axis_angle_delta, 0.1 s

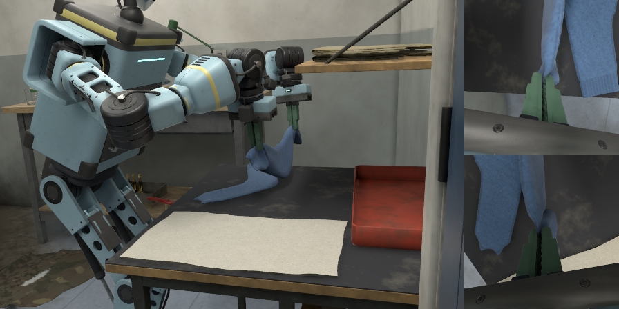R 521 -168 933, 5 18 -98, 98 -18 1, 3. L 567 106 930, 8 -19 -98, -98 18 -12, 3. Base. Camera 799 -1216 1175, -30 92 -24, 95 30 -5

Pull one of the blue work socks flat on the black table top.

right position: -1.7 0.1 -2.6; rotation: 0.98 -0.19 -0.11 2.2; gripper: 0.2
left position: -1.5 0.5 -2.6; rotation: -0.43 0.90 0.05 5.0; gripper: 0.0
base: 0.0 0.0 0.0
